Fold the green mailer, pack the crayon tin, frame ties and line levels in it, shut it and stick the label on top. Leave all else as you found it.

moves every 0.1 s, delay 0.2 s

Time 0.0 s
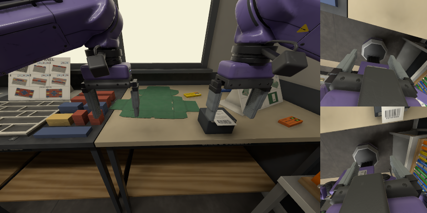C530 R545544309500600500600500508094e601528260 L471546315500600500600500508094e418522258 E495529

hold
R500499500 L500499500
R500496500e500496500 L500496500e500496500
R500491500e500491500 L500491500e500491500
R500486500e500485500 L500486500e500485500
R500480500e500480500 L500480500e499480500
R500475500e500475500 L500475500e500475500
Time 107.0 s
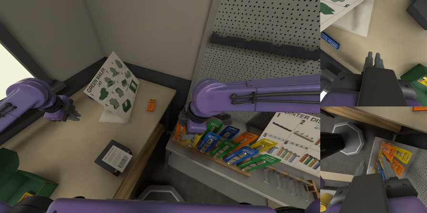C551 R525605302490599509504491600047e599520259 L400615328498597526502526403010e366580240 E502550

L462497569515494502500
L467497571515494503495
L474497574515493503500
L480496575515493503500
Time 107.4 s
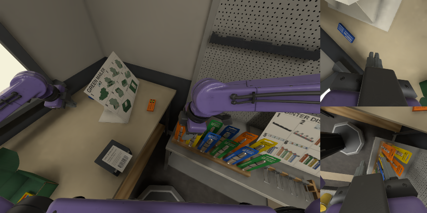C551 R525605302490599509504491600047e599520259 L387614348495592539507539408004e367573247 E502550

L484496577515494502500
L487496577515494502500
L488496577515494502500e530486555
L489498576515494502500e533495554
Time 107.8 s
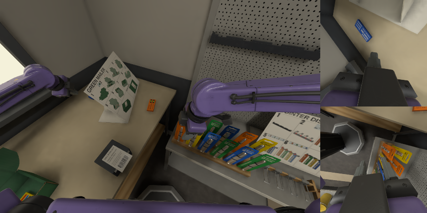C551 R525605302490599509504491600047e599520259 L380614371489585551513552416000e372563260 E502550

L489508568515494502500e531506549
L490523556514494502500
L492542538511496501500
L495557521
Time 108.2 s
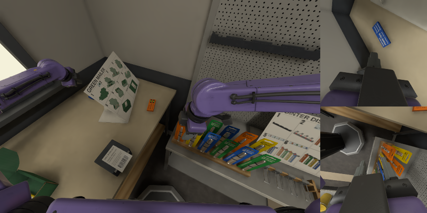C551 R525605302490599509504491600047e599520259 L376613394484577562517564425000e381559277 E502550

L497568509
L499569503
L500552501
L500531500
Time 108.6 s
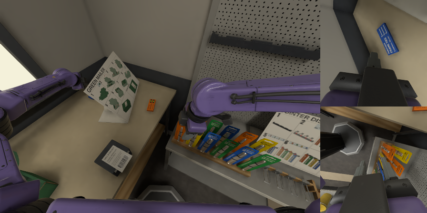C551 R525604302490599509504491600047e599520259 L374628404482571568519570431000e387565286 E502550

hold
hold
hold
hold
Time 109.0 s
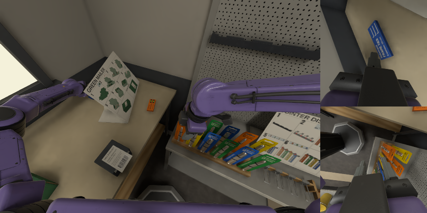C551 R525604302490599509504491600047e599520259 L374641404482571568519571432000e390570289 E502550

hold
hold
L501517503500499500500e506512507
L502531505e511520511
L502538505e513526512
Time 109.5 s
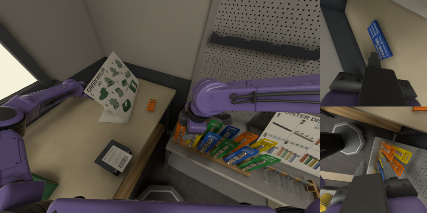C551 R525604302490599509504491600047e599520259 L374641404482571568519571432000e390571289 E502550

L500531504
L500519502
L500509498
L500503486
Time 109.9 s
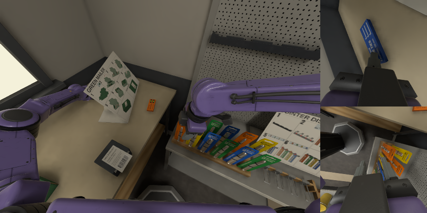C551 R525605302490599509504492600047e599520259 L374652405481571568519571432000e393577292 E502550

L499504472498499500500
L498504461497499499500
L498504455495498499500
L498504452494498498500
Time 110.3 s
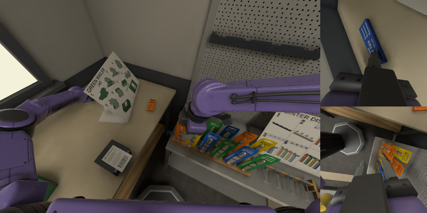C551 R525605302490599509504491600047e599520259 L374652402480570568519571432000e391576291 E502550

L499504452492497498500e473489467
L499505452491497497500
L499505452491497497500
L498505452490497497500
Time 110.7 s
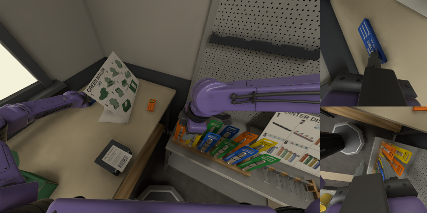C551 R525605302490599509504491600047e599520259 L373652388480574564522567429000e383569282 E502550

L498505452490496497500
L498505452489496496500
L499505452489496496500
L499505452489496496500
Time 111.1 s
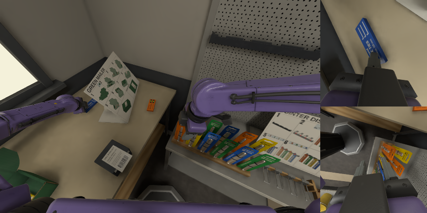C551 R525605302490599509504492600047e599520260 L373653374480580556526560424000e375568271 E502550

L499505452490497496500
L499505452490497496500
L498505453491497496500
L499505453492497497500
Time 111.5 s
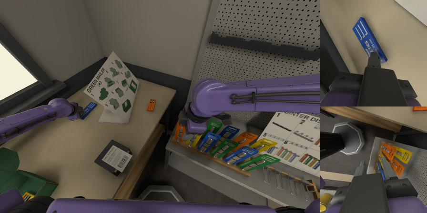C551 R525605302490599509504492600047e599520259 L372653359481586547532551420000e370569260 E502550

L499505453493498497500
L499505453495498498500
L499504455496499498500e501537453
L499504467
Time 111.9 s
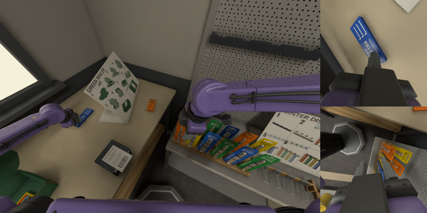C551 R525605302490599509504492600047e599520260 L371653345482590540535544418000e366578246 E502550

L499501480
L499483492
L500465497
L501462499
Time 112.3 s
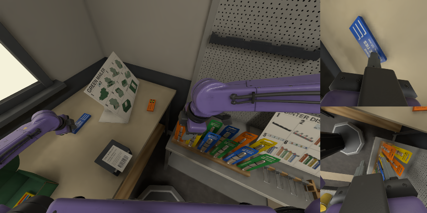C551 R525605302490599509504491600047e599520260 L371653335483591538536542417000e367587233 E502550

L501474499
L501488499
hold
hold
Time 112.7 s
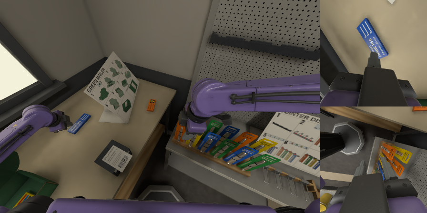C551 R525605302490599509504491600047e599520260 L371643335483591538536541417000e367588231 E502550

hold
L501500503497493498500
L502500505495487495510
L502500508493482493500
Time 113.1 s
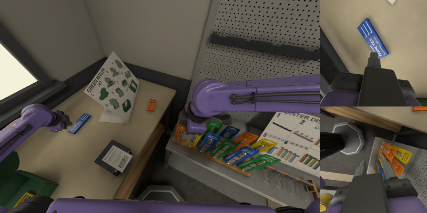C551 R525605302490599509504491600047e599520259 L371643334483591538537541417000e367588231 E502550

L502501509493480492526
L503500509493479492500
L503500509492479492540
L504500509492479491529
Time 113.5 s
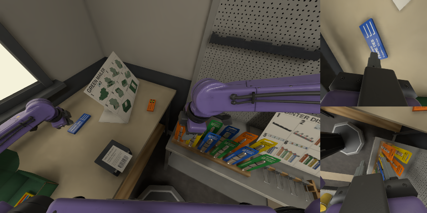C551 R525605302490599509504491600047e599520259 L372643337484595528554532422000e366583238 E502550

L504500509492479491518
L504499509493479491500
L504499509493479492516
L504499509492479492500
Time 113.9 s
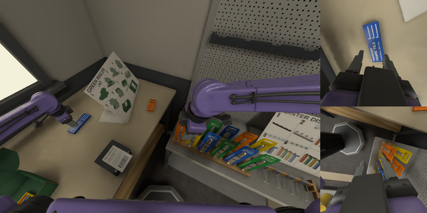C551 R525605302490599509504491600047e599520259 L373643340488598517573520435058e367575248 E502550

L504499510492479492505
L504500510492479492500
L504500509493480492500
L503499507495486494500
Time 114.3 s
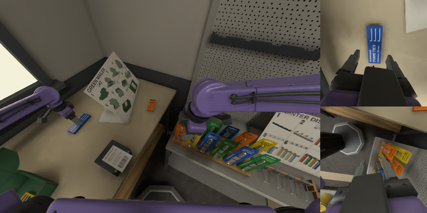C551 R525605302490599509504491600047e599520259 L374643342494600506587508452079e370569257 E502550

hold
hold
L500500500
hold
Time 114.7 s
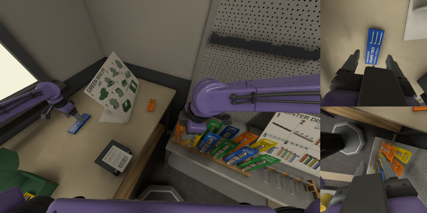C551 R525605302490599509504491600047e599520259 L375643344499600500594501465079e372566263 E502550

hold
L500515500500499500500
L500529500500498500500
L500537500
L500535500
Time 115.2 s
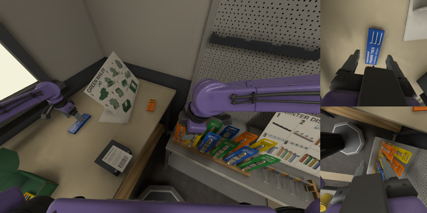C551 R525605302490599509504491600047e599520259 L375644345500600500594500466079e373566264 E502550

L500526500
L500517499
L500509499
hold
